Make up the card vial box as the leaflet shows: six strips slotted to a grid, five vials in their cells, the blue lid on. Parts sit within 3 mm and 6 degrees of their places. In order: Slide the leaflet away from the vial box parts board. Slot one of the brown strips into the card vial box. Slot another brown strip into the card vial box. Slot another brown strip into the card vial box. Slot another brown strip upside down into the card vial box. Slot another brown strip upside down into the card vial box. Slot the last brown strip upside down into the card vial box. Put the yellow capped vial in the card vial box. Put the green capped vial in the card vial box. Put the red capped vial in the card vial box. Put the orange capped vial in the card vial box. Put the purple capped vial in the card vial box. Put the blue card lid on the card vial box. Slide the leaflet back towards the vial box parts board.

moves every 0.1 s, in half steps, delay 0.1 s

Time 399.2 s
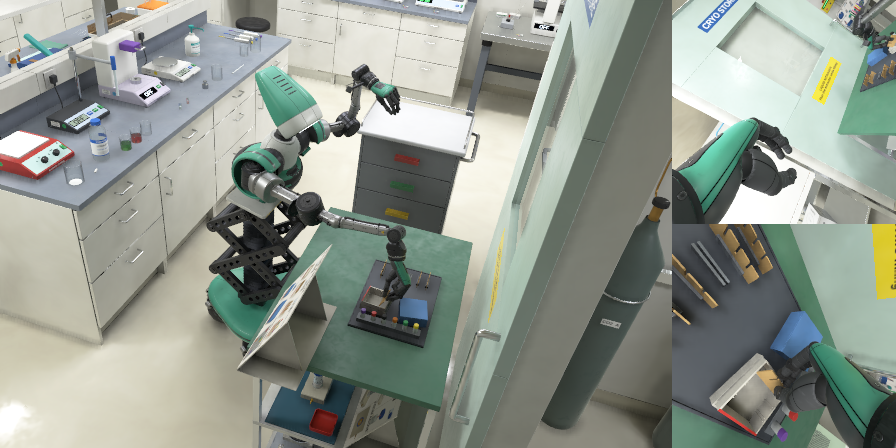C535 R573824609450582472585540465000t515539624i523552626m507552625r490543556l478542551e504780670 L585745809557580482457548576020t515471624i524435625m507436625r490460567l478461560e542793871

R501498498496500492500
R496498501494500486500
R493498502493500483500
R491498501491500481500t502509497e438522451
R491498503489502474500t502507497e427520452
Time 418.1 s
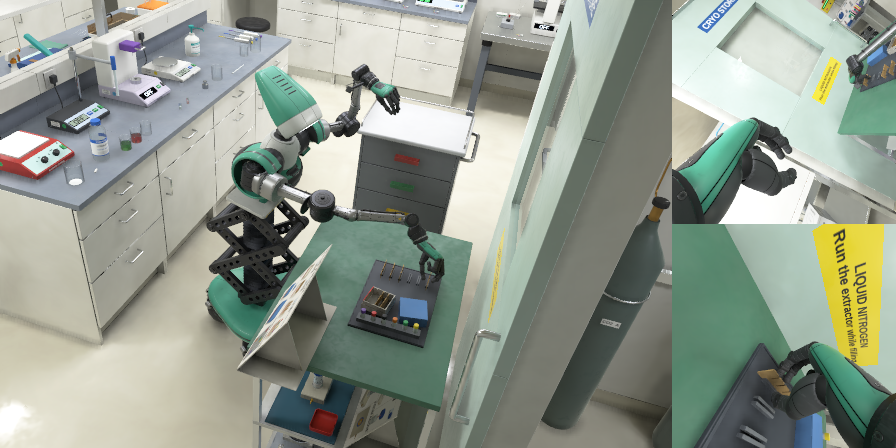C535 R615831643488587452594495467020t515529624i524564625m506564625r490540566l479539559e514788686 L585745809557580482457548576020t515471624i524435625m507436625r490460567l478461560e542793871

Rt500503500i500499500m500498500
Rt500505500i500496500m500496500
Rm500496500
Rt500504500i500496500m500496500
Rt500504500i500496500m500496500
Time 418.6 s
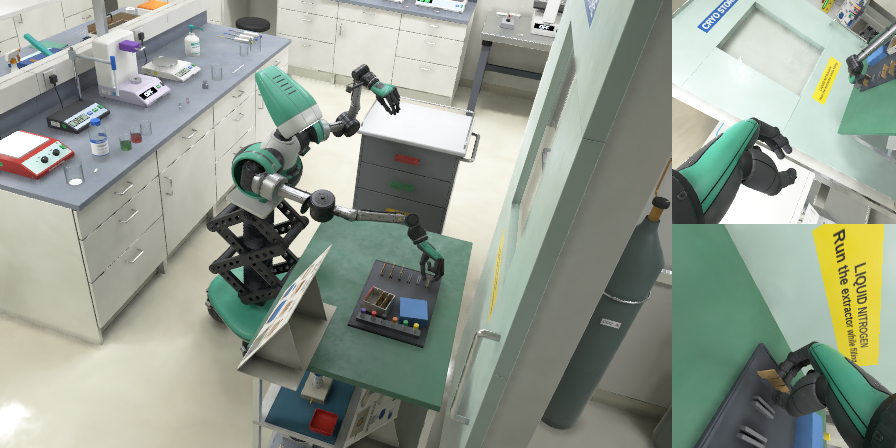C535 R615831643488587452594495467013t515533624i524561625m506561625r490540566l479539559e514788686 L585745809557580482457548576020t515471624i524435625m507436625r490460567l478461560e542793871

Rt500504500i500496500m500496500
Rt500504500i500496500m500496500
Rt499504500i500496500m500495500
Rt499504500i500496500m500495500
Rt500504500i499496500m500495500
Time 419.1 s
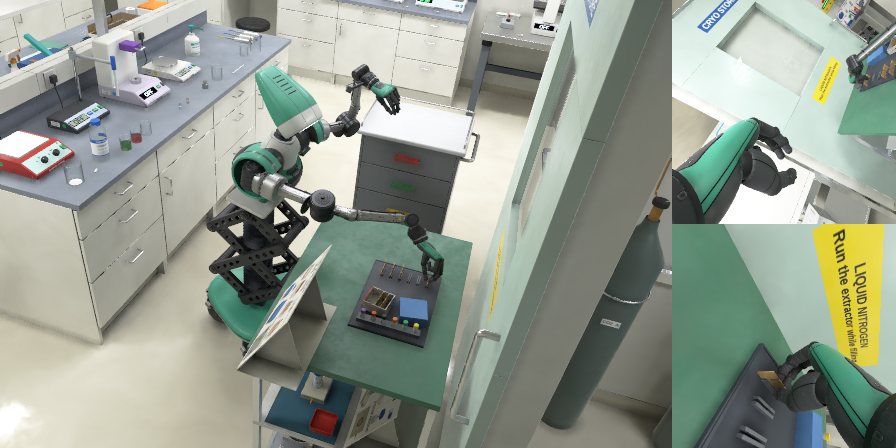C535 R615831643488587452594495467001t515539625i524555625m506554625r490540566l479539559e514788686 L585745809557580482457548576020t515471624i524435625m507436625r490460567l478461560e542793871

Rt501503498i499499499m500499499
Rt501508497i499498499m499498498r500500498l500500498
Rt501512495i499497498m499496497r500500497
Ri499496498l501500497
Ri499495498r500500497
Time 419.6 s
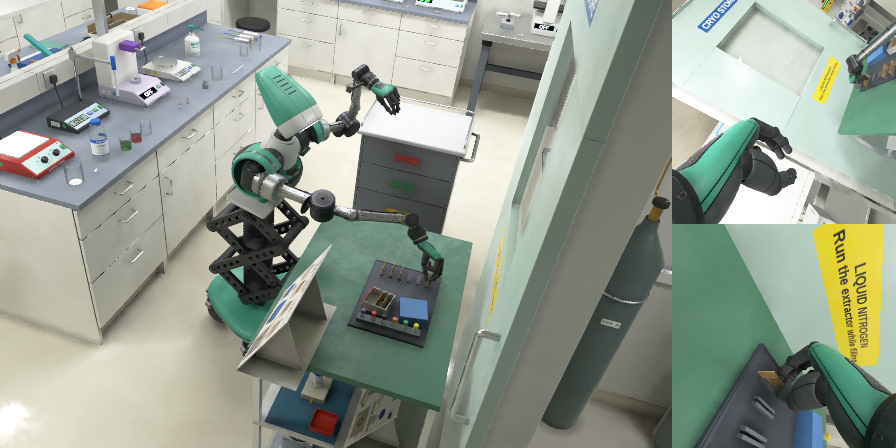C535 R615831643488587452594495467000t515540624i524554625m506554625r490540564l478539558e514788686 L585745809557580482457548576020t515471624i524435625m507436625r490460567l478461560e542793871

Rr500500497l501501498
Rl501501498
Rr500500497l500500498
Rl500500498
R500496500
R500474500t501509497r500501498l500501498
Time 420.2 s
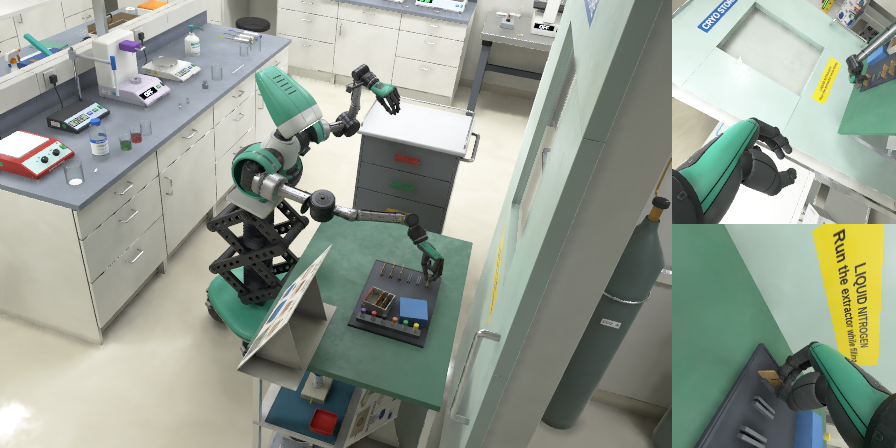C535 R615831643488587452594495467000t515541624i524554625m506554625r490540559l479540553e514788686 L585745809557580482457548576020t515471624i524435625m507436625r490460567l478461560e542793871

R497448497
R477430487501502504500
R454432471503506511500r500501498l500501499
R427452452507508519500
R404476437507510525500
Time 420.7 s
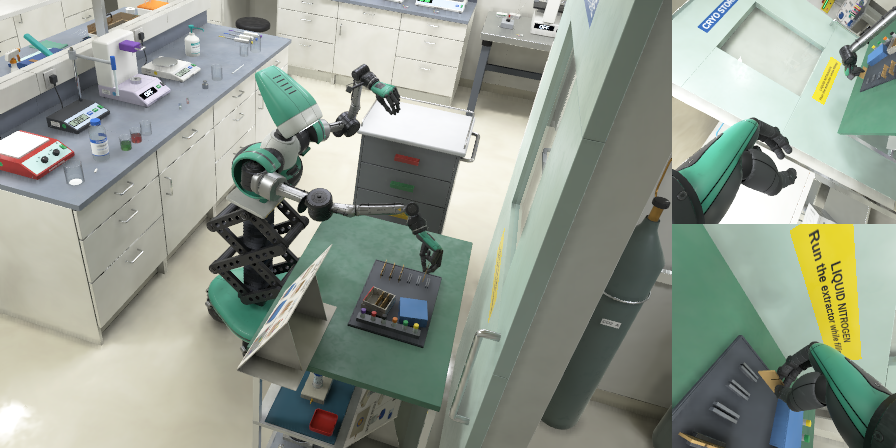C535 R606816638481587454593502464000t515541624i524553625m506554625r490542556l478542551e510783677 L585745809557580482457548576020t515471624i524435625m507436625r490460567l478461560e542793871

R392490431508512530500r499502499
R390492430507514531500
R390492430509514532500e457488457
R393494433509514530500e457486462
R402506438508512528500
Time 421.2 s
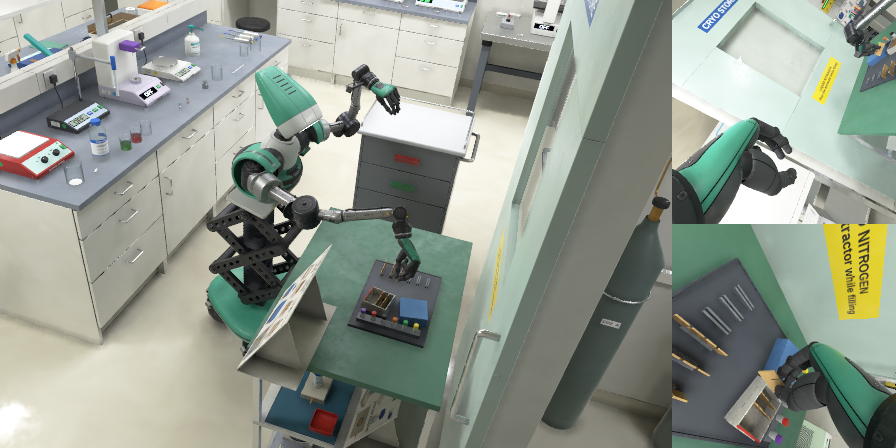C535 R577814621454581464585528455000t515541624i524553625m506554625r489543556l478542551e497781663 L585745809557580482457548576020t515471624i524435625m507436625r490460567l478461560e542793871

R416522447506510523500
R446536466503506516500
R474542483
R492528498
R498510499499502502500
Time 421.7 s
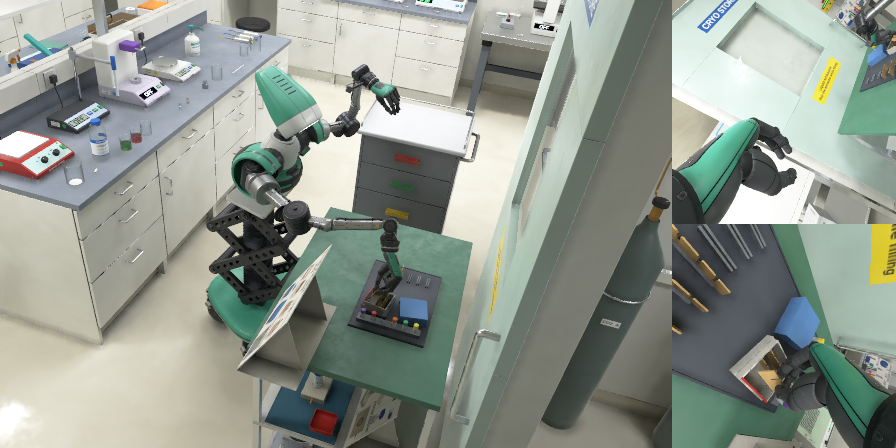C535 R564822613444577468579539453000t515541624i524553625m506554625r489543556l478542551e492785659 L585745809557580482457548576020t515471624i524435625m507436625r490460567l478461560e542793871

hold
hold
R501498503501496496500
R501500504502492494500
R499504504
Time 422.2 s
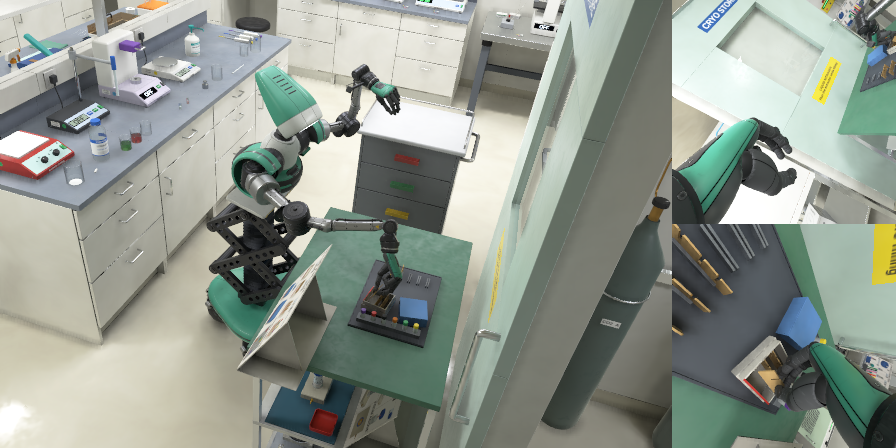C535 R565822613446577468581538454000t515541624i524553625m506554625r489543556l478542551e491785658 L585745809557580482457548576020t515471624i524435625m507436625r490460567l478461560e542793871

R499508502
R502508501m500494497
R502506501
R501502503
R501500504503500499500
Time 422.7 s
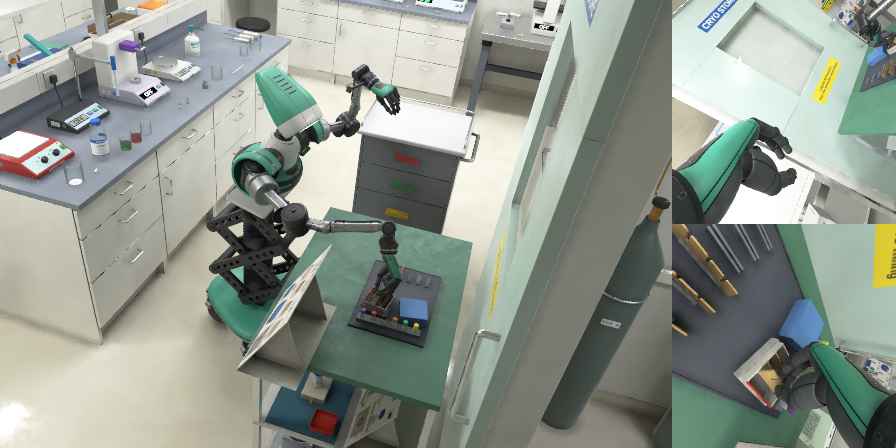C535 R565823614446578467581538455000t515541624i524553625m506553625r489543556l478542551e491786658 L585745809557580482457548576020t515471624i524435625m507436625r490460567l478461560e542793871

R499500502505500497500
R499502497508500496500
R497502495508502494500
R499502496508502494500
R501502498505498497500
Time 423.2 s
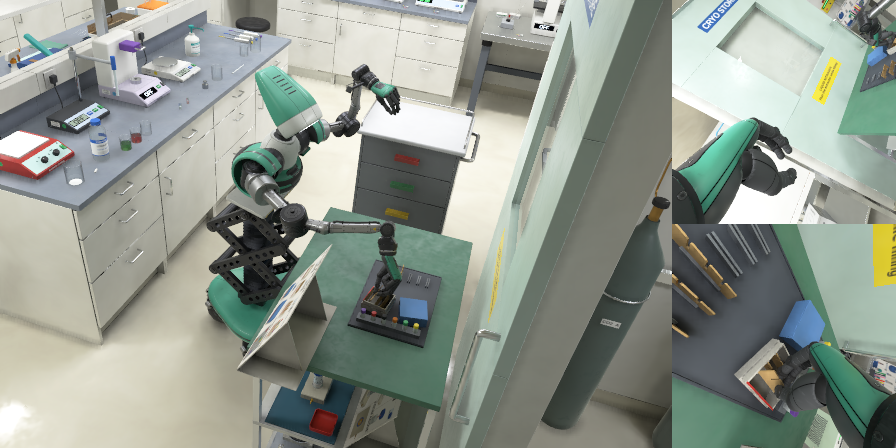C535 R565824614448581472582537456000t515541624i524553625m506553625r489543556l478542551e490786657 L585745809557580482457548576020t515471624i524435625m507436625r490460567l478461560e542793871

R503500499
R503500499500498500500
R503500497501498498500
R500500500496500492500
R496498501492500485500
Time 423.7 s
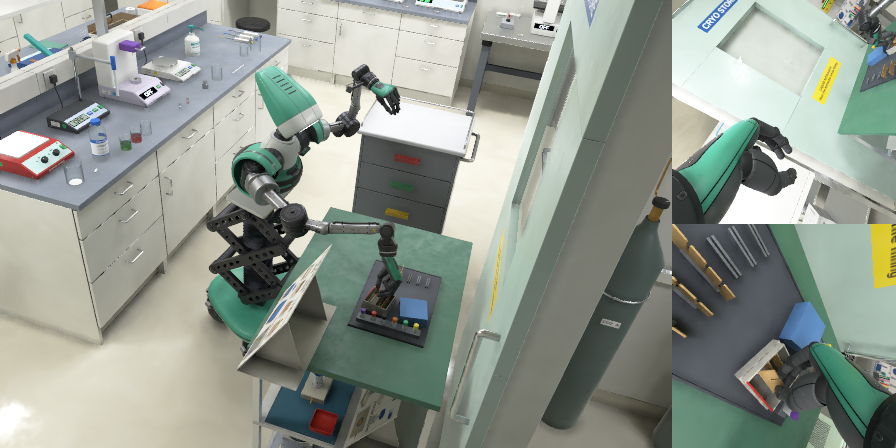C535 R566824613451583472584535458000t515541624i524553625m506553625r489543556l478542551e489787657 L585745809557580482457548576020t515471624i524435625m507436625r490460567l478461560e542793871

R492498504491500482500
R492496504489500480500
R492498504487500475500
R488498505482502469500
R486500506481502467500e429510474
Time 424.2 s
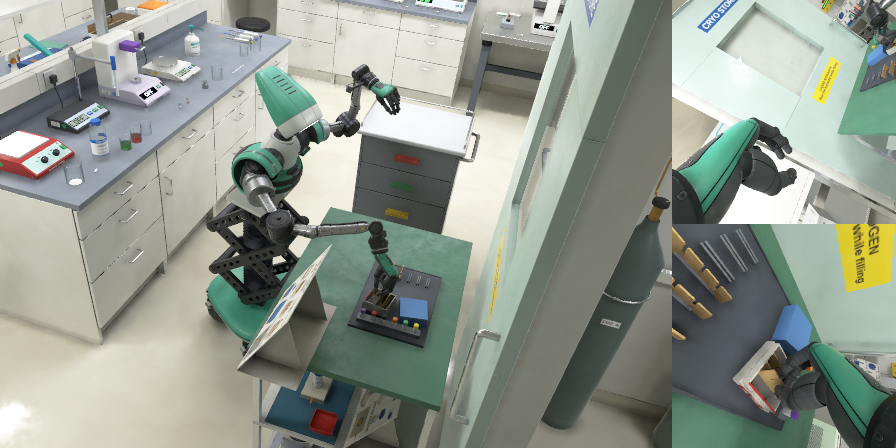C535 R565824614469587462589512455000t515541624i524553625m506553625r489543556l478542551e475791650 L585745809557580482457548576020t515471624i524435625m507436625r490460567l478461560e542793871

R486502506483500467500
R491502503489500480500
R497500501
hold
R502500501502500501500
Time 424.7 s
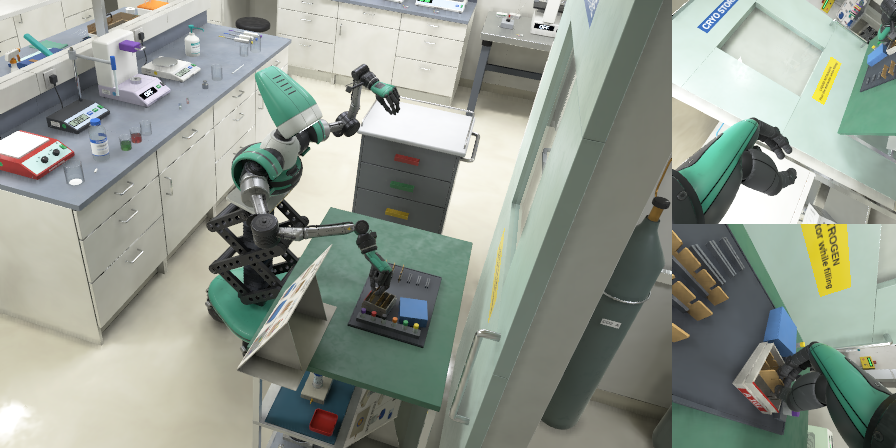C535 R563824615482587454589494455000t515541624i524553625m506553625r489543556l478542551e466792647 L585745809557580482457548576020t515471624i524435625m507436625r490460567l478461560e542793871

hold
hold
R497506501501500498500
R497512501499500497500
R498516499499498497500
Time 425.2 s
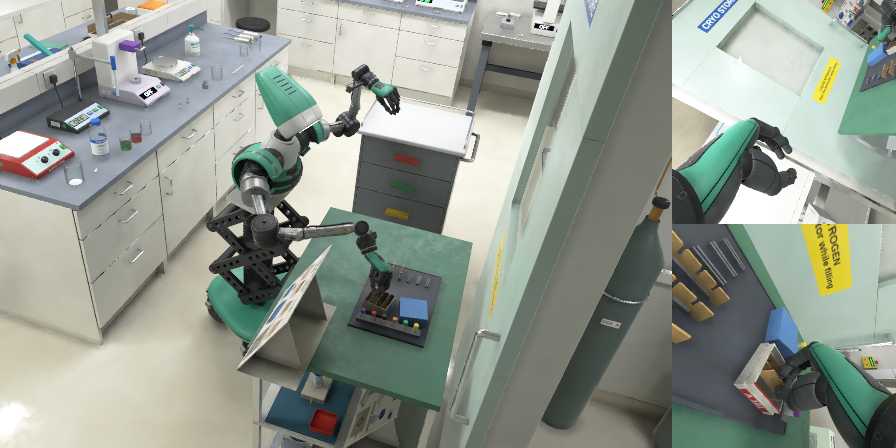C535 R563826615483587455589494454000t515541624i524553625m506553625r489543556l478542551e465792647 L585745809557580482457548576020t515471624i524435625m507436625r490460567l478461560e542793871

R500514500
R499510502501500498500
R499504502501500498500
hold
hold
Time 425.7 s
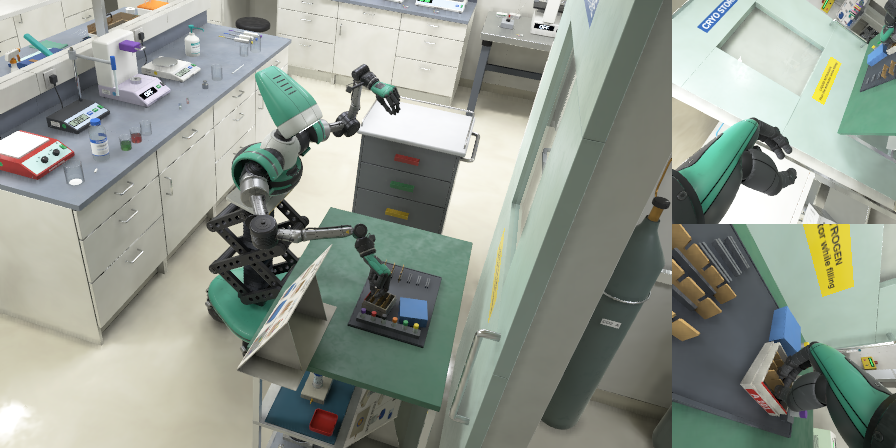C535 R563828615485588454589492455000t515541624i524553625m506553625r489543556l478542551e464793647 L585745809557580482457548576020t515471624i524435625m507436625r490460567l478461560e542793871

Rt500497499i500502500m501503500
Rt500498499
Rt501498499i500503500
Rt500495500m500503500
Rt499496501i500502500m499502500
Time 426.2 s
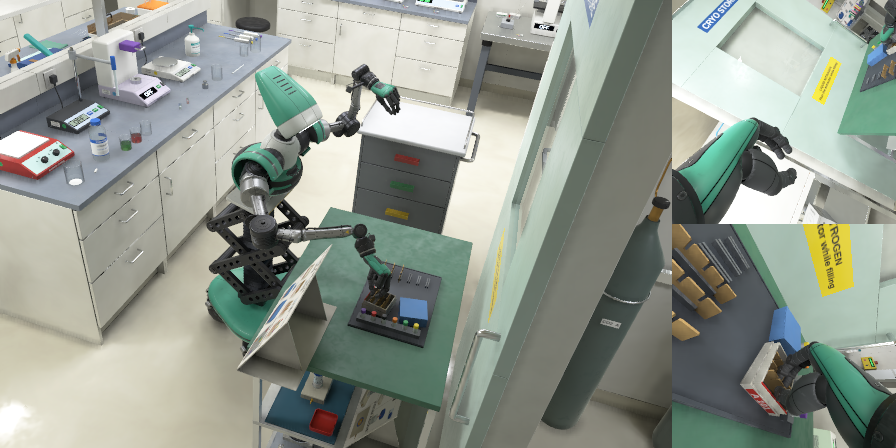C535 R563828615485588454589492455003t515538623i524556625m507556625r489543556l478542551e464793647 L585745809557580482457548576020t515471624i524435625m507436625r490460567l478461560e542793871

Ri499502500
hold
Rt500501501m499500501
Rt500502500i499500500
Rt500501500m499500500
Rt500499500
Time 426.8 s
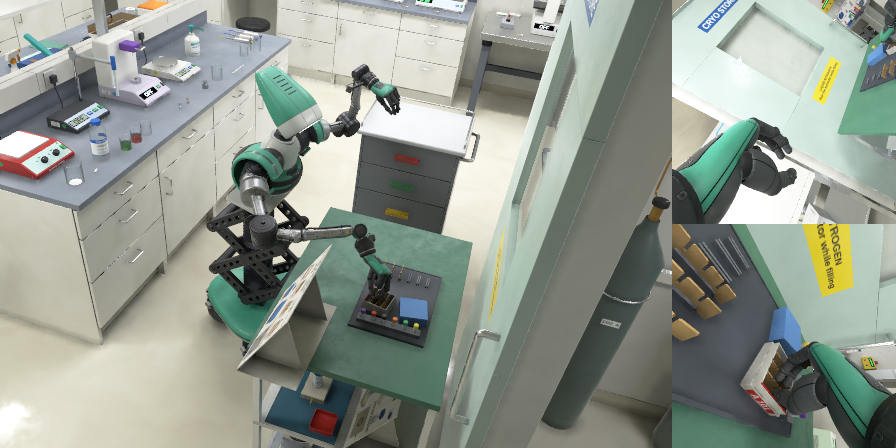C535 R563828615485588454589492455006t515536624i522558625m506558625r489543556l478542551e464793647 L585745809557580482457548576020t515471624i524435625m507436625r490460567l478461560e542793871

Rt499498500i499500500
R498496499t500496500i502504500m501504500r501497507l501498506 L499502496
R498478499t501494500i502507500m501507500 L499512477497498503500
R500456500503500499500i502506501 L498524451495496509500
R500434506510498495500i501504501r500500502 L496534424493494515500
R498420512521498488500r500500502l500500502 L494542404492492519500
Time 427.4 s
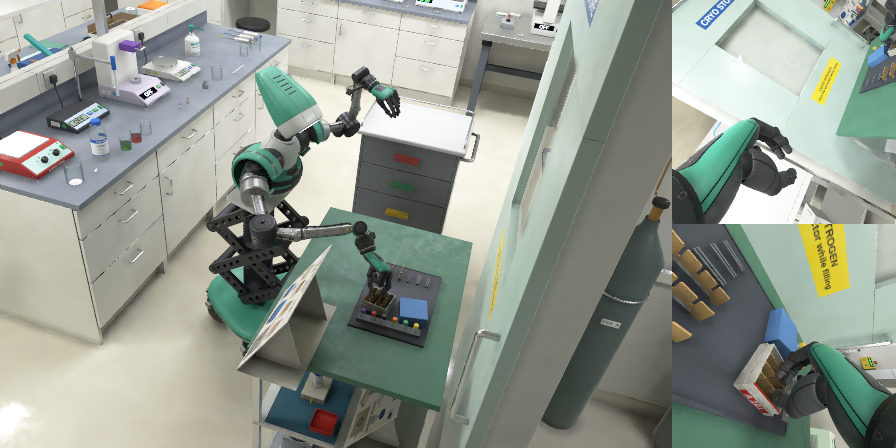C535 R563822615485588456589492455019t515530624i524564625m506564625r490540563l479540557e464791647 L585749802554582481453548574020t515471624i524435625m507436625r490460567l478461560e543792870

R495416517533496481500 L494550391492492520500e533488466
R493420523543494476500r500500502 L495552388490492520500e547500443
R494422525548494473500r500500502l500499501 L494554383489490522500e554508427
R494422525551494472500 L494554383489490522500
R494422527551494472500 L494554383490492520500
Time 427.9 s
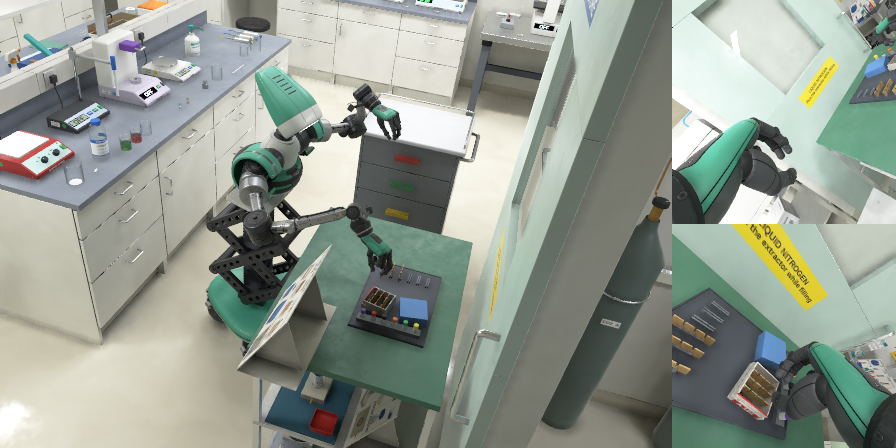C535 R563801622506599488589489456020t515529624i524564625m506565625r490540565l479539559e459786645 L583763773539590479438543566020t515471624i524435625m507436625r490460567l478461560e555792856

R494422527550494474500 L496552386490492520500
R496424528548494473500e486490498 L496552386489490522500
R496426526549494471500 L496552386489490522500
R494426525549494471500 L496554386489490522500
R494430525550492474500 L496554386490490520500
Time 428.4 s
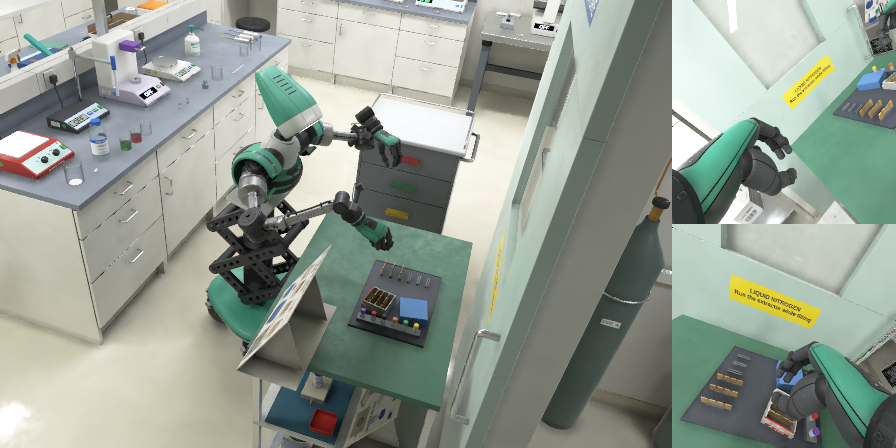C535 R562781631530590531589486456020t515529624i524564625m506565625r490540566l478539559e456785645 L581777743523594473425535557020t515471624i524435625m507436625r490460567l478461560e563796832

R496430528548492473500 L496554386490490520500
R497430530549494471500 L496554386489490522500
R497430529551494472500 L496556386489490522500
R497430529550494474500 L496556386489490522500
R497432530548494473500e491512501 L498556386489490522500e483514419
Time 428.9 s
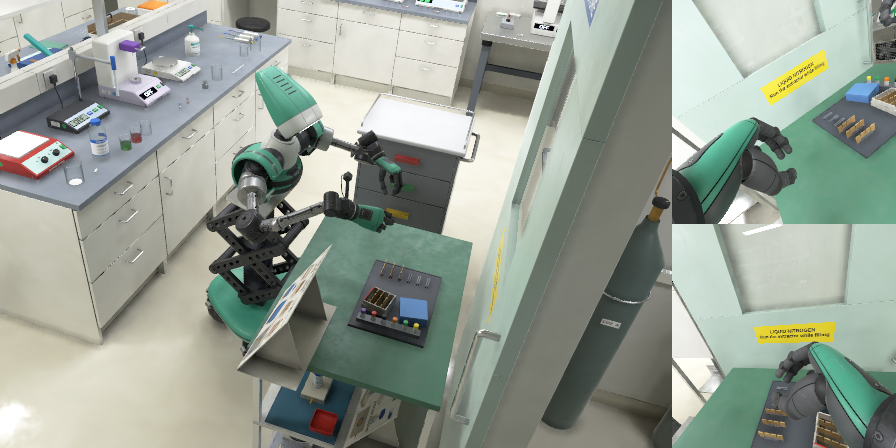C535 R562761640546558567588484455020t515529624i524564625m506565625r490540566l478539559e455787645 L580792712507594467415523547020t515471624i524435625m507436625r490460567l478461560e562802808

R496432532549494471500e487514500 L498556386489490522500e479510420
R498432533549494471500 L498554386489490522500e472510420
R498432533548494473500 L496556386489490522500e465508418
R500432534548494473500 L496556386489490522500e464496420
R500434534548494473500 L495558388490490520500e471474430
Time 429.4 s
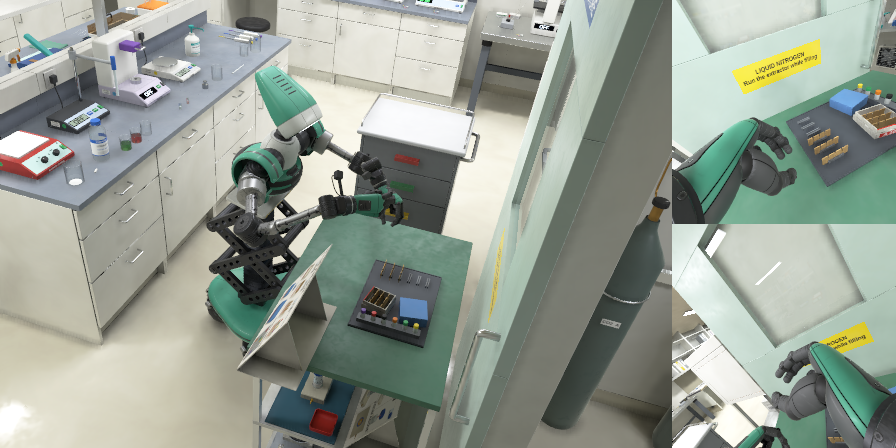C535 R562743648551517585586482452020t515529624i524564625m506565625r490540566l478539559e453791645 L578805685493591460408511539020t515471624i524435625m507436625r490460567l478461560e556803791

R499440531544494474500 L497562403490490518500e479462445
R500448527539494476500 L499564422491492514500e482464457
R501458523531496482500 L500560452493494510500e489478476
R500468519523498488500 L503548478e496492492
R498482512513498493500 L504528495e502498501
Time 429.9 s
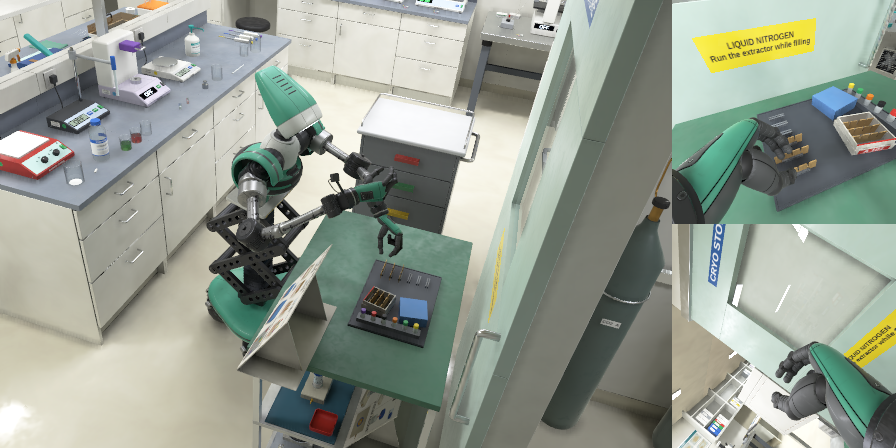C535 R562726655545473585584482450020t515529624i524564625m506565625r490540566l478539559e456797646 L577822661484587453405499532020t515471624i524435625m507436625r490460567l478461560e550795776

R500494506
hold
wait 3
R499500502
hold
hold
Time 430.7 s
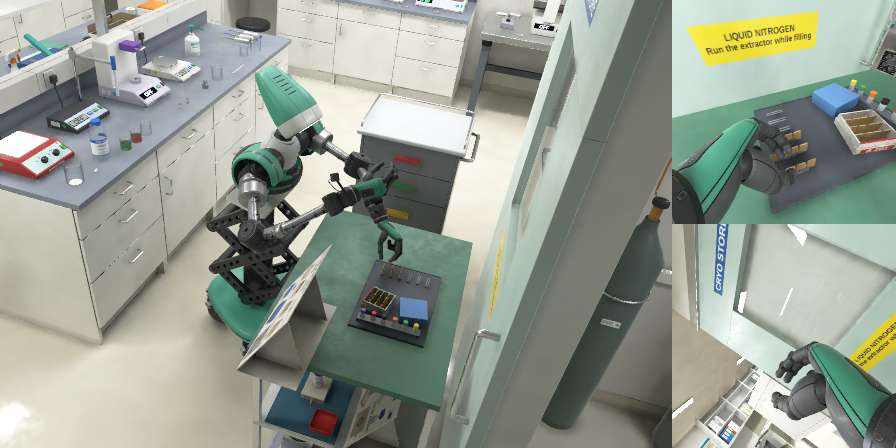C535 R562724657544469584585483450020t515529624i524564625m506565625r490540566l478539559e456798647 L577825661483586452405499532020t515471624i524435625m507436625r490460567l478461560e550795777

R499498502
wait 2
L499514504e503498505
L498530506e507496511
L500536506e509494511
L500532506501500498500e508494509
L501518504e505496506
